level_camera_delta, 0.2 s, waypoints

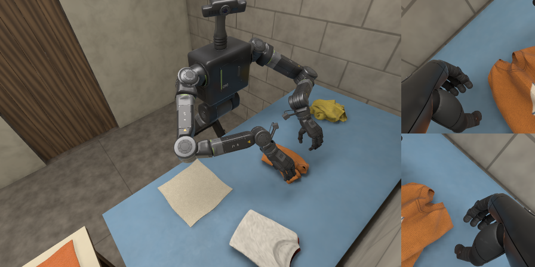R 291 824 590, 9 99 8, 78 -2 -63, 41, tips 15 19 124, 21 75 126, 4 75 125, -13 76 122, -28 78 110. L 440 814 728, 0 100 -1, -56 1 83, 42, tips 15 -18 124, 21 -75 126, 4 -76 125, -12 -76 121, -27 -78 109. Base. Camera 1712, -6 69 72, 100 9 0

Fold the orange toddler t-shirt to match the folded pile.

R515510489502506501499t500500500i500500500m500500500r500500500l500500500 L510508482502495500499t500500500i500500500m500500500r500500500l500500500
